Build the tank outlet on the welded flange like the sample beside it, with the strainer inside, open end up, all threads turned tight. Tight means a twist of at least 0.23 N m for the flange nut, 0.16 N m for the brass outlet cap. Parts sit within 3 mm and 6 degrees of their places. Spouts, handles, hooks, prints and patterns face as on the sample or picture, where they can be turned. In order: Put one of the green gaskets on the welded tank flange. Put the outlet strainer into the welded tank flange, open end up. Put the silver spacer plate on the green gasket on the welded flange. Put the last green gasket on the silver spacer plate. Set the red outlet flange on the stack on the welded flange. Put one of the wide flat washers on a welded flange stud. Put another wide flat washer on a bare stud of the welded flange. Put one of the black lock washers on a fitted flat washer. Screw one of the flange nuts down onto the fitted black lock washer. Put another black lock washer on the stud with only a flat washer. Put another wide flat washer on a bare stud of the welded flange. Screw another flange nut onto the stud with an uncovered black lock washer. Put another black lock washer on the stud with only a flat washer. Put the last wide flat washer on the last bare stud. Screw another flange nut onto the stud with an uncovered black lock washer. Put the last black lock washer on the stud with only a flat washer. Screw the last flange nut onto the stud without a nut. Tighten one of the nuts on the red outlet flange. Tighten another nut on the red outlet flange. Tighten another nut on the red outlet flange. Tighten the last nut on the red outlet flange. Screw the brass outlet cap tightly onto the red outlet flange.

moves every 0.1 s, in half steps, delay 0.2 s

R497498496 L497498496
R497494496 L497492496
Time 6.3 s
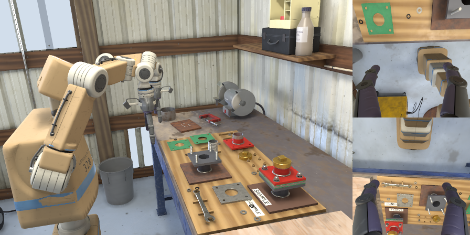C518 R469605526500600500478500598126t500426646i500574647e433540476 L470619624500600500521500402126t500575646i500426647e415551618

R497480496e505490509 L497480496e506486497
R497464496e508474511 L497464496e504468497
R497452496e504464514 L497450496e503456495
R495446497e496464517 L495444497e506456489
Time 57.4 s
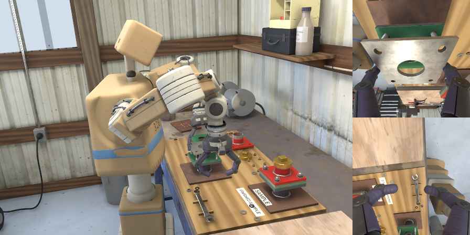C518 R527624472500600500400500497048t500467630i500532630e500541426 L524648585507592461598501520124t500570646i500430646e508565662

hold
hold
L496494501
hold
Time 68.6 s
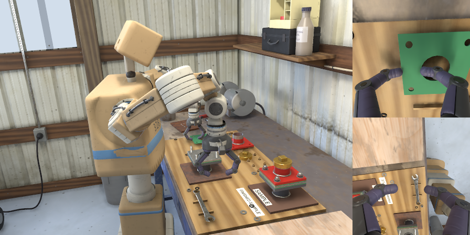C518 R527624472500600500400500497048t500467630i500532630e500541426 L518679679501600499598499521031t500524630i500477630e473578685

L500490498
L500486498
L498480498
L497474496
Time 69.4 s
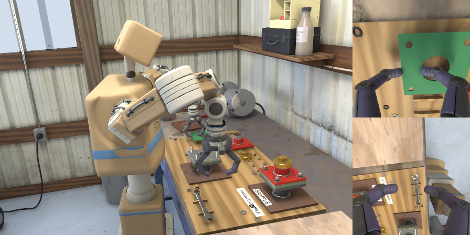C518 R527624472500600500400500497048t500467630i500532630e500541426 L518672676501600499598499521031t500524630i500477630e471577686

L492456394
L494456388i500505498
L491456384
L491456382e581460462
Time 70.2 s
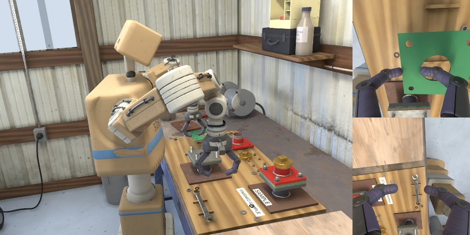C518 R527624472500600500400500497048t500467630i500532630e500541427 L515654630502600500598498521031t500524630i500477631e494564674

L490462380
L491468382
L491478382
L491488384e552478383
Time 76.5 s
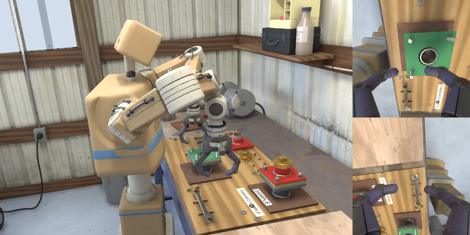C518 R527624471500600501400500497048t500467630i500532630e500541426 L512641582496600499598504521048t500533631i500468631e520549631

hold
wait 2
Lt500504505i500495505
Lt500515513i500482514
Lt500530516i500467516
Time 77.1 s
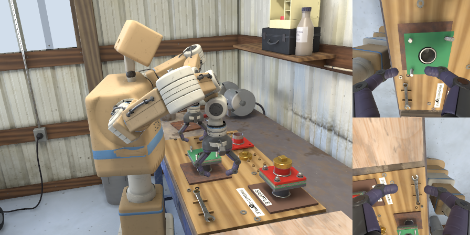C518 R527624471500600501400500497048t500467630i500532630e500541426 L513640582496600499598504520048t500533631i500468631e519548631

Lt500532511i500464510
Lt500526503
Lt500515499
Li500496500
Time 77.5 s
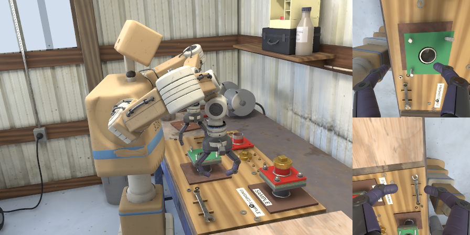C518 R527624471500600501400500497048t500467630i500532630e500541426 L513640582496600499598504520115t500564647i500433647e519548631

hold
hold
Rt500496506i500506506
Rt500487513i500518514
Rt500472516i500533516
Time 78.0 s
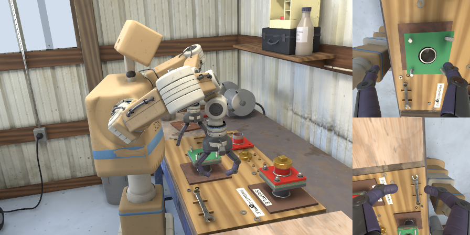C518 R527624471500600501400500497049t500466631i500533632e500541426 L513640582496600499598504520126t500575646i500425647e519548631

Rt500466511i500535510
hold
Rt500485500i500512500
Rt500493499
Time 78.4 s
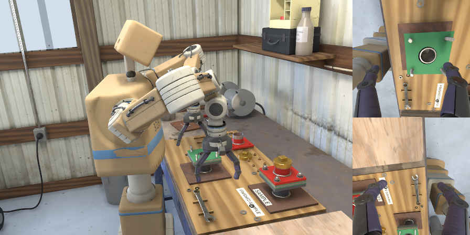C518 R527624471500600501400500497122t500432647i500570647e500541426 L513640582496600499598504520126t500575646i500426647e519548631

hold
Rt500499499 B500501501
B500507506
B500519516
B500532527
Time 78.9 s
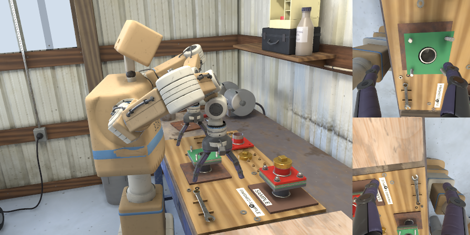C518 R527624472500600501400500497126t500426646i500574647e501541428 L512640582496600499598504521126t500575646i500426647e519548633

B499544538
B499554546
B499560550
B498564554
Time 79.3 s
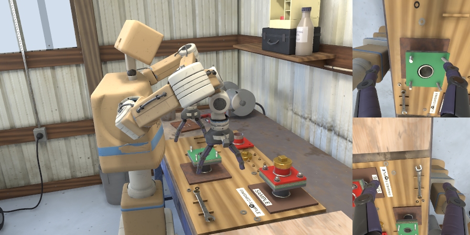C518 R532624495500600501401500488126t500426646i500574647e512540452 L508640603496600499595504529126t500575646i500426647e508549658

B498562554
B499557550
B499552544
B499542535
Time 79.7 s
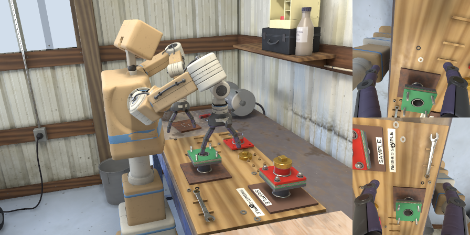C518 R537624535500600500404500472126t500426646i500574647e523541488 L496640638496600498590504544126t500575646i500426647e487548691

B499530525
B500516514
hold
hold
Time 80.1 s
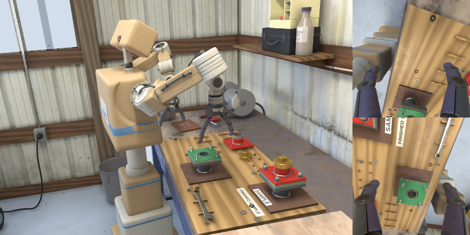C518 R536624560500600500407500463126t500426646i500574647e526541507 L485640658497600497585504552126t500575646i500426647e475548706

hold
hold
hold
R500498512t500512500i500488500 L505498503500502498500t500488500i500512500
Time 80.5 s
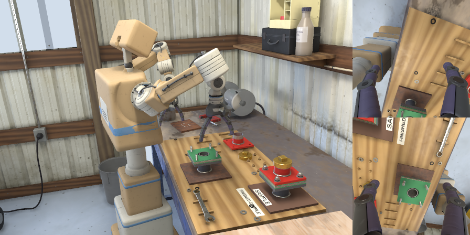C518 R537625559500600501407500463126t500426646i500574647e527541508 L486640657496600498585504553126t500575646i500426647e475548707

R507500517502500498500t500513500 L514496502501502496500t500487500
R512500527503502495500t500512500i500490499 L527496502501502496500t500488500i500511500
R515500536505502493500t500507500i500491499 L535496501501504494500t500492500i500510499
R519502548507502493500t500505500i500489500 L543496504501506490500t500494500i500510500
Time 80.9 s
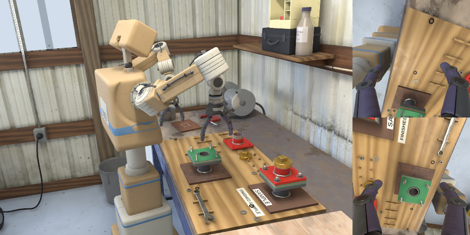C518 R538625562501600501407501463110t500437646i500563647e528541511 L488640658498600498585502552110t500564646i500437647e475548706

R522504553507502493500t500505500i500488500 L551494505502508488500t500495500i500510500
R525504559507502491500t500506500i500488500 L557494506502508488500t500495500i500511500
R525504561507502491500t500507500i500489500 L559494505502508488500t500494500i500511500
R525504561507502491500t500507500i500488500 L559494503502508488500t500493500i500511500
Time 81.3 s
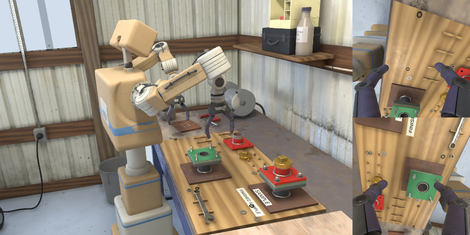C518 R543626572506600505407507465091t500444646i500552647e531541519 L499639659505600499588496548092t500556646i500447647e477548704

R527504559509502491500t500507500i500488500 L559494503502508488500t500492500i500511500
R527504561509502491500t500507500i500488500 L561494505500508486500t500492500i500512500
R525504561509502491500t500508500i500488500e509504547 L561494505500508486500t500492500i500512500
R525504563509502491500t500508500i500488500e507504549 L561494505502508486500t500493500i500512500
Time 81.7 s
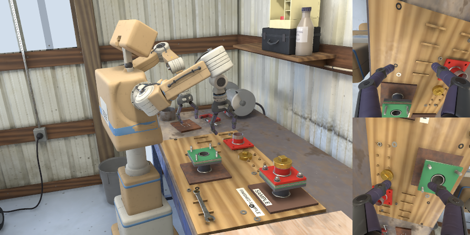C518 R550628585512599510407515467069t500452646i500538647e534542529 L513638660513599500590488542071t500548646i500460647e478549702

R527504561509502491500t500509500i500488500 L561494503502508486500t500492500i500512500
R527504559507502491500t500512500i500494500 L559494503500506488500t500489500i500506500e508502487
R527506561506502489500t500512500i500495500 L561494505500508488500t500488500i500506500e508502487
R527506561508502489500t500512500 L561492505500508486500t500488500
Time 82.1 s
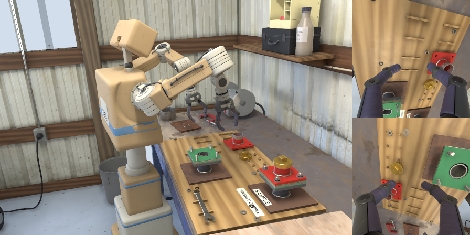C518 R556629599518597515407522469046t500462646i500525647e536543539 L527638661522598500591480537048t500538646i500474647e480550699

R527504561509502491500t500502499i500494498 L559494503500508486500t500497499i500506498
R525504559509502491500t500509497i500484495 L561494503498508486500t500491497i500517494
R525504559509502491500t500503499i500496499 L561494505498508486500t500497499i500504499
R527504559507502491500t500510498i500490497 L559494505500508486500t500489498i500511497
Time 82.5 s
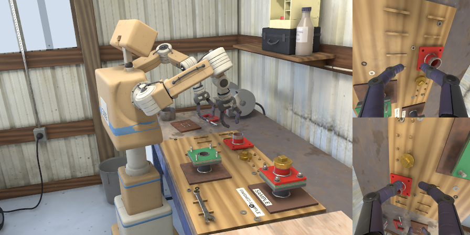C518 R563631612524595520409529472030t500473646i500520646e537546549 L541637661530595498591472531031t500527646i500479646e482551697

R527504561507502491500t500500502i500509503 L561494503500508486500t500499502i500492503
R527504561508502489500 L559494503498506486500
R525504557508502489500 L557494504498506488500
R524504553507502491500 L553492504498508488500i500495501
